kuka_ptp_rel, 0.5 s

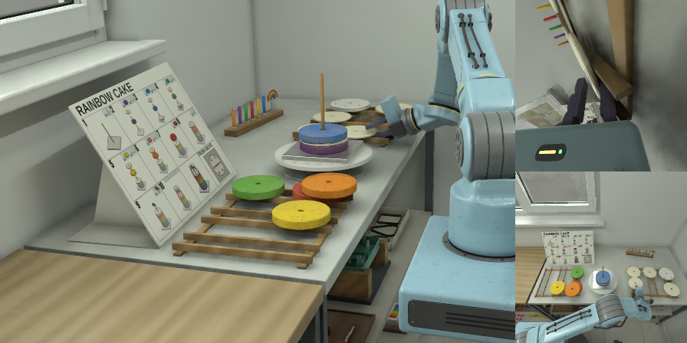R joints 74 61 0 85 -68 -69 -32, 394 -582 19, 91 -9 -41, -41 5 -91, 20. Torso joints 447. Base. Camera -21 1301 570, 35 -88 -31, -94 -35 -5

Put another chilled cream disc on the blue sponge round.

PTP_REL {A1 5.96, A2 3.52, A3 8.02, A4 -0.05, A5 7.92, A6 -8.85, A7 -5.79}
